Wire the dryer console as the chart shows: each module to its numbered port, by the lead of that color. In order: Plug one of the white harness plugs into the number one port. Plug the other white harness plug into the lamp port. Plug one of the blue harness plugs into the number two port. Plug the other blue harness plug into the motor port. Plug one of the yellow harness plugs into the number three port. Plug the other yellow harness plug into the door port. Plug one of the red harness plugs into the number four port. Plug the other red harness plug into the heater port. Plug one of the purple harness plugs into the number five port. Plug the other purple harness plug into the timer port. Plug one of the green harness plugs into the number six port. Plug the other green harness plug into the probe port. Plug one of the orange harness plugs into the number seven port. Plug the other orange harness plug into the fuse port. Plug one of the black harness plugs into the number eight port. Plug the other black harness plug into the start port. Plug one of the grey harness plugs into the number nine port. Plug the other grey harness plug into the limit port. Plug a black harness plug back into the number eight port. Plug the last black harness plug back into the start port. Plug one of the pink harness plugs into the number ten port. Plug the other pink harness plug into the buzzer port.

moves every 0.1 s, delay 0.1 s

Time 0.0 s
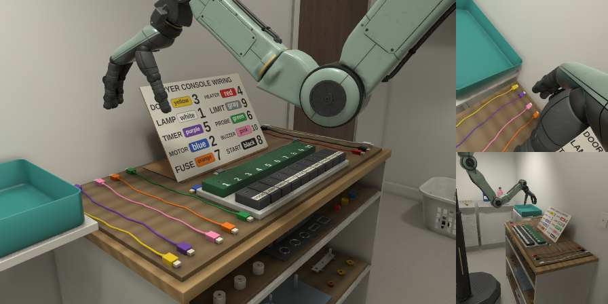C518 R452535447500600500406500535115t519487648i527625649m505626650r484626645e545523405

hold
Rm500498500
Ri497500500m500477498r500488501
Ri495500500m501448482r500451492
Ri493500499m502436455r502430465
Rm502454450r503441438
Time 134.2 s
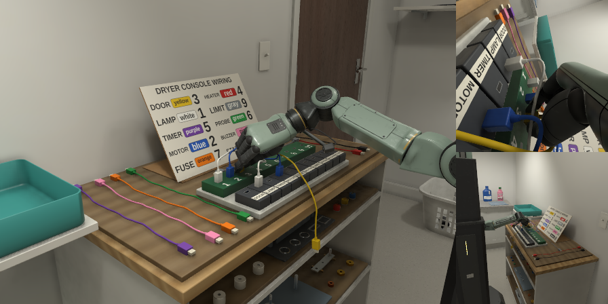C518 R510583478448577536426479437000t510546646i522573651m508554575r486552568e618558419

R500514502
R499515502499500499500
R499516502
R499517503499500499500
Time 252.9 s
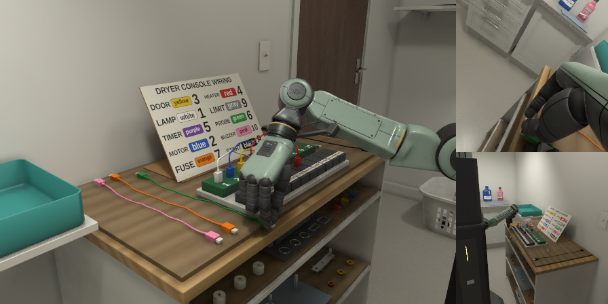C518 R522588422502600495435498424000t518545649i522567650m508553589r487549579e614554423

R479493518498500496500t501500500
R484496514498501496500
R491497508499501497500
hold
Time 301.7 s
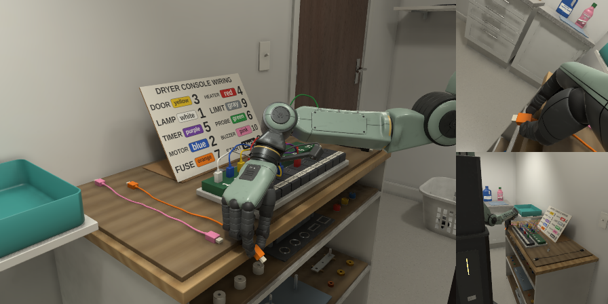C518 R513598411504599485436491424004t520539650i522572651m508552589r487548580e613542442

Rt504534486i506468485
Ri506467485m500500496r500500496
Rm500500496
Rt504534486m500500496r500500497
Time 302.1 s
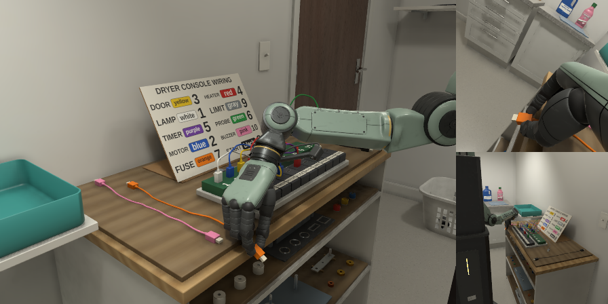C518 R513598411504599485436491424002t520541648i521571650m508552585r487548575e613542442

Rm500500496r500501497
R500498500500500501500
R500494500500499502500m500500496r500501497
R502487499500499504500
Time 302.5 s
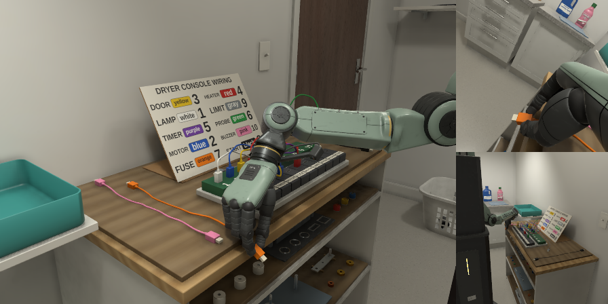C518 R513598411503599485436491424002t520541649i521571650m508553580r487549571e613542442

R504480498499499506500m500501497r500501497
R508474496498500508500
R511468494497501509500
R513461493495503510500r500501499
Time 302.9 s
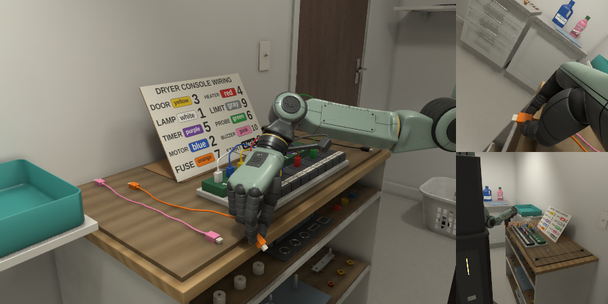C518 R515590410494599484438484423002t519541649i521571650m508554577r487550568e618546442

R514455493493505511500
R514451493492506512500
R514447494490507511500
R515444494488508510500
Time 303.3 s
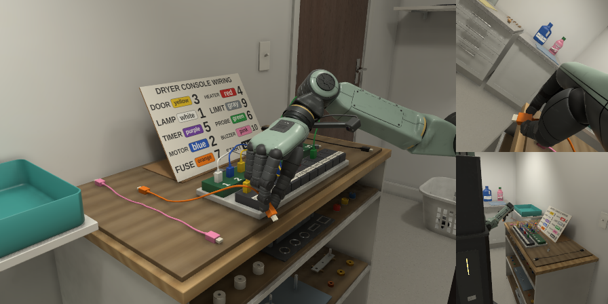C518 R520570406476594476437466430002t519541649i521571650m508554576r487551567e631553441

R515442494487507510500
R514442494487506510500
R514442494486506510500
R514442494486505509500
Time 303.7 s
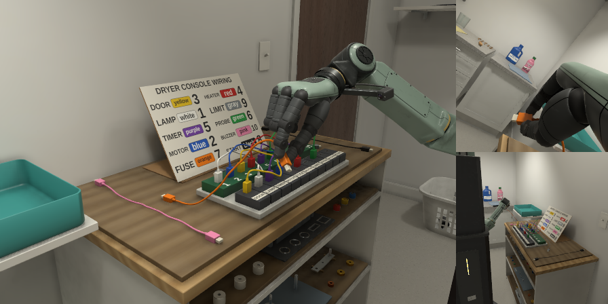C518 R526544403459584463437445445002t519541649i521571650m508554576r487551567e639556441

R514441494486503508500
R513442494485502508500
R513443495485502508500
R513443495485500507500
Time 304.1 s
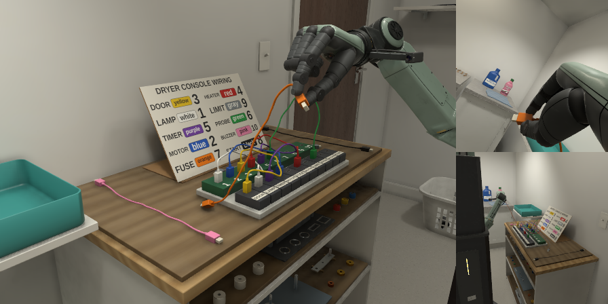C518 R531518400447568450442427462002t519541649i521571650m508554576r487551567e642557441

R513444495485499507500
R515455499486498506500
R517470505488496505500
R520492514490494503500
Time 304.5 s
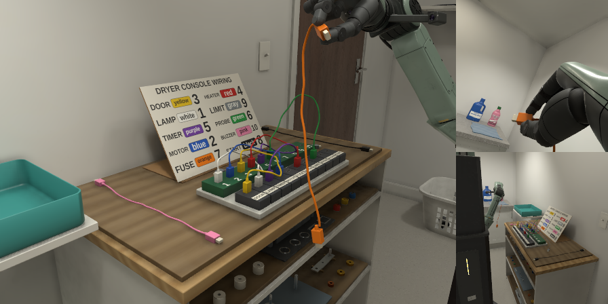C518 R538494398441551437450416479002t519541649i521571650m508554576r487551567e640556441

R523514522491492500500
R524528526491492499500
R523533526491493498500
R518529521492494498500
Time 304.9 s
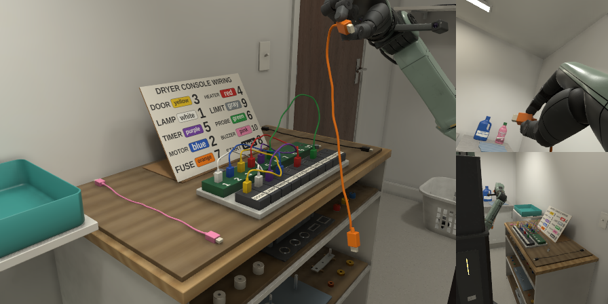C518 R548497406447540425453413486002t519541649i521571650m508554576r487551567e651559444

R512521514493496498500
R506513508496498498500
hold
hold
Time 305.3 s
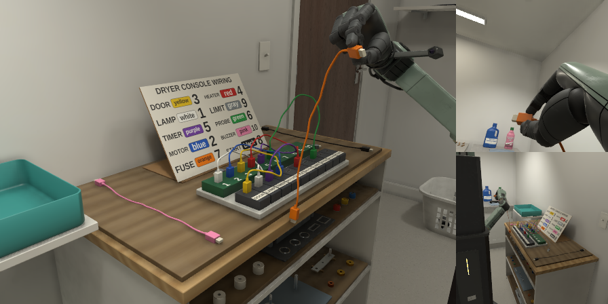C518 R554505413453533418452413493002t519541649i521571650m508554576r487551567e661561443

hold
hold
B494500499
B481500497
